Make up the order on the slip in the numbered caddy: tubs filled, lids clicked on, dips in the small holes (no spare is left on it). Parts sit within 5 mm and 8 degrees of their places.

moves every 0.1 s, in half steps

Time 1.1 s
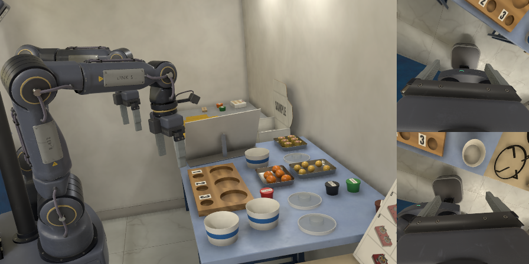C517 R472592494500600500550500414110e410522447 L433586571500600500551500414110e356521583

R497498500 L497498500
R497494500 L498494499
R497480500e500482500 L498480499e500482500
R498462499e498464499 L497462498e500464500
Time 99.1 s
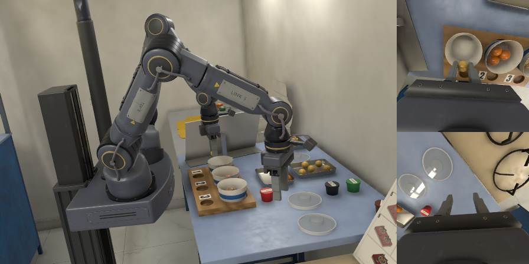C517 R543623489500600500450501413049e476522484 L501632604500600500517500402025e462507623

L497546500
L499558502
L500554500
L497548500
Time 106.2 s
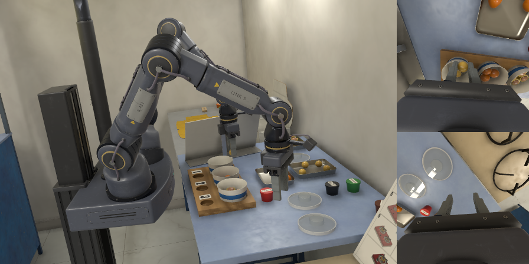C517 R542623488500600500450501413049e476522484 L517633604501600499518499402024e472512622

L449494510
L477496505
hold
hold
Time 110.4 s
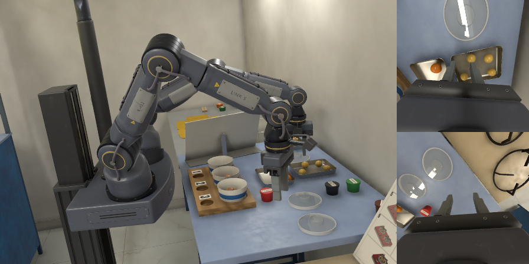C517 R543623488501600500450501413049e476522484 L583641601499600500599501484034e509555604

L537502500500482497500
hold
hold
L497498500
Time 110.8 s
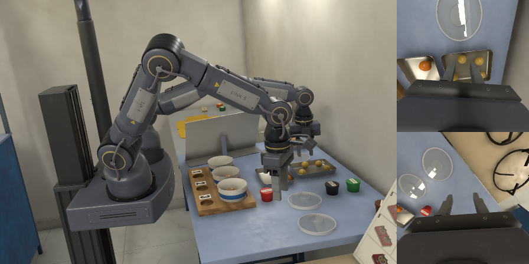C517 R543623488500600500450501413049e476522484 L588641600500600500600500492034e512562605

L497502500
L496522499
L493544500500502500500
L494554501
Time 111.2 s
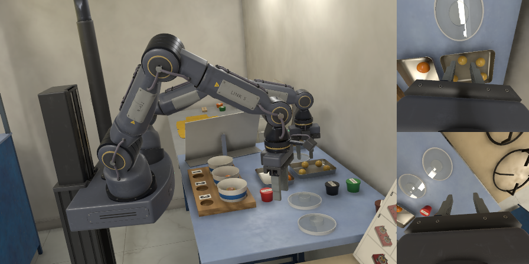C517 R543623488500600500450501413049e476522484 L587646600500600500600500491034e512564605

L496548502
L497526500
L497508500
hold
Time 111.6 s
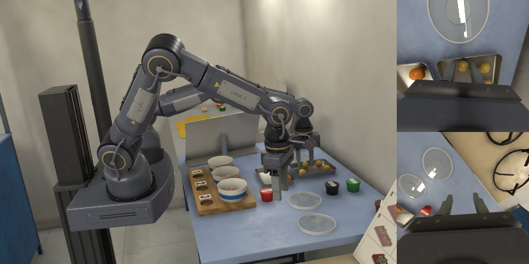C517 R543623488500600500450501413049e476522484 L587652600500600500600500491034e513567605

L496498502500500500488
hold
hold
hold
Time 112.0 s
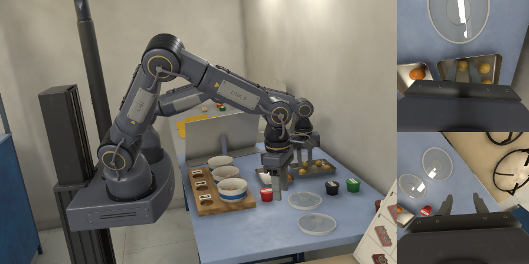C517 R543623488500600500450501413049e476522484 L587652600500600500600500491025e513567605

hold
hold
L490470503499498502500
L477442505497496500500
L448430507498494499500
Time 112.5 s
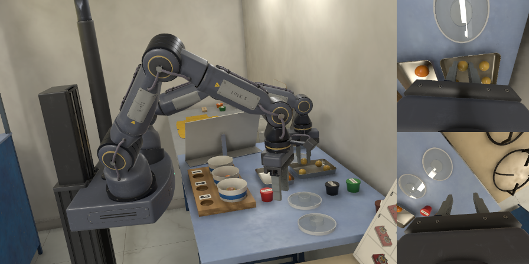C517 R543623488500600500450501413049e476522484 L586647601500600500600500492024e511561605

L420444509500492500500
L401460511500492500500
L396474514500492500500
L392482514502490501500
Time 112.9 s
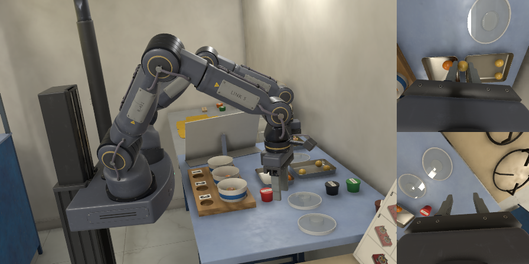C517 R543623488500600500450501413049e476522484 L568638602501600499600499498024e500538604

L392486514500490503500
L392490514500490503500
L389490514500490500500
L390490512500490500500
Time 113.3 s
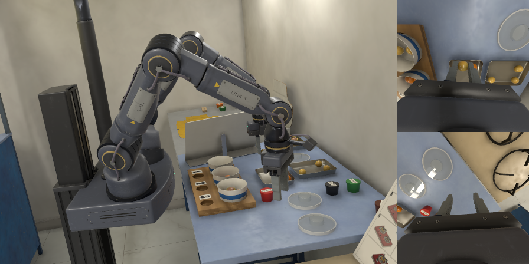C517 R543623488500600500450501413049e476522484 L546636605500600500600500505024e488524605

L390488512499490502500
L391488515500490503500
L392488514502490501500
L393490512500490500500
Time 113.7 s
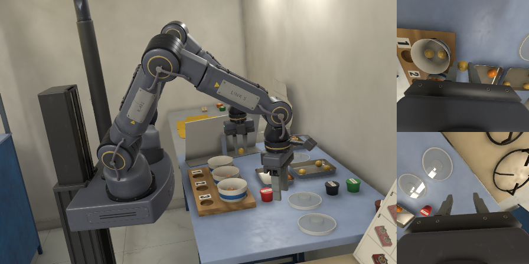C517 R543623488500600500450501413049e476522484 L524634607500600500599500512024e475514608

L396490512500490500500
L413492512
L434494509500496503500
L464496506500496503500
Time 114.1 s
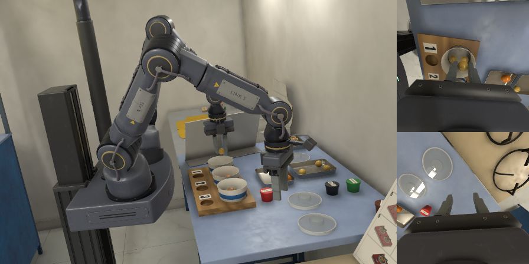C517 R542623488500600500450501413049e476522484 L507632609500600500599500517024e463508611

L486498502
L497498500500500500500
hold
L499502502
L498522503
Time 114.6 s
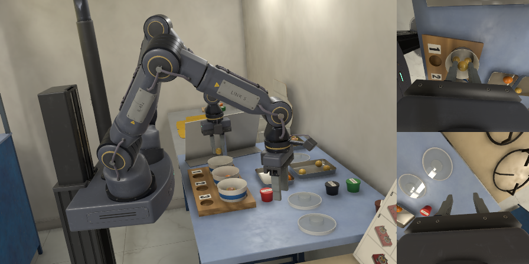C517 R543623488500600500450501413049e476522484 L505632609500600500598500518024e462508611

L497542505
L497554505
L498554503
L498546503
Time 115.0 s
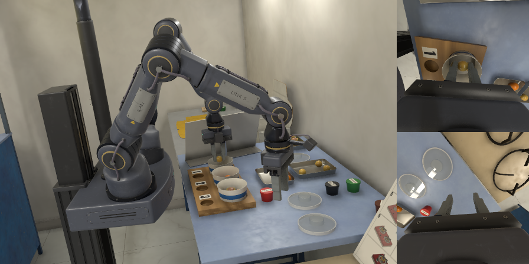C517 R543623488500600500450501413049e476522484 L505641610500600500598500518024e472512609

L496538502
L497532500
L497526500501500498507
L499516502
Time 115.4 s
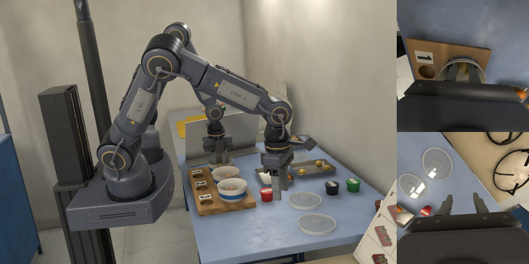C517 R543623488500600500450501413049e476522484 L505649610500600500598500518024e479517608

hold
hold
hold
hold
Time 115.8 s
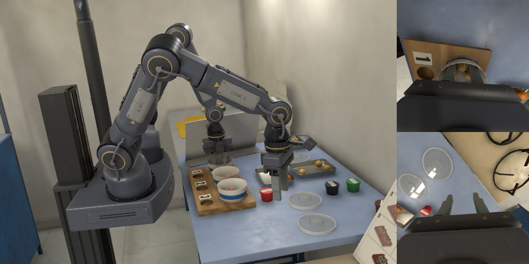C517 R543623488500600500450501413049e476522484 L505650610500600500598500518031e480517608

L500464500499502502500
L503430500
L521408498500508497500
L542414496502514497503
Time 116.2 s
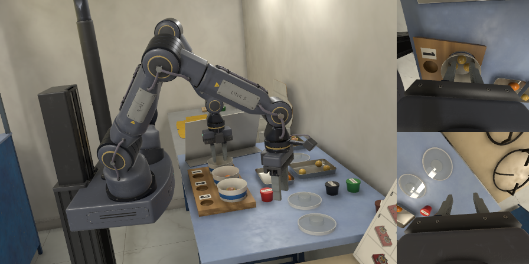C517 R542623488500600500450501413049e476522484 L506639610500600500599500515031e469511609

L577446491506524495500
L603480487509532494500
L615504487509536494500
L615510487507538493500
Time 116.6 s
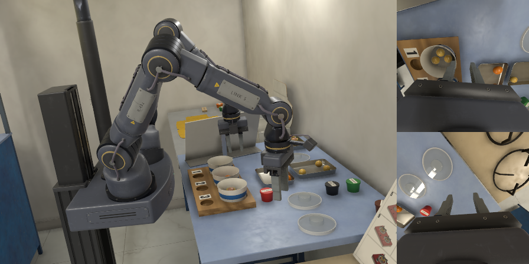C517 R543623488500600500450501413049e476522484 L525632607504600504600496495034e473513606

L615512487509538491500
L614514485510538493500
L613512487510536493500
L613512487510536493500
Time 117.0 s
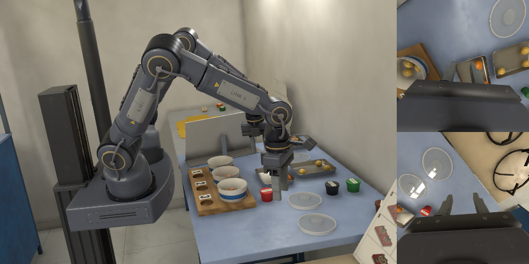C517 R543623488501600500450501413049e476522484 L546635605509599509596494471034e486523602

L615512487512536494500
L615512487512536494500
L615512487513536495500
L614512488513536495500
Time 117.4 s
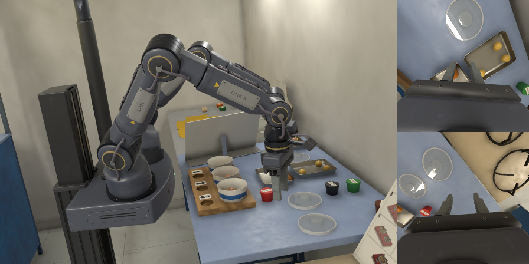C517 R543623488501600500450501413049e476522484 L573638602516598515583494445034e498537599

L613512487512536497500
L610510488512534497500
L596508490512528497500
L572506492510522497500
